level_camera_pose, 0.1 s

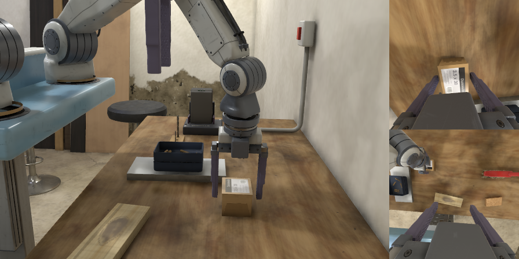R -50 52 553, 0 100 0, -8 0 -100, 80. L 89 332 717, 1 99 14, -100 -1 8, 78. Camera 367, 0 27 96, 100 -1 0
R488513388500600500492500400080 L522583429501599514400499508078

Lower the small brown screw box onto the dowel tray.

L522583429501599514400500508057
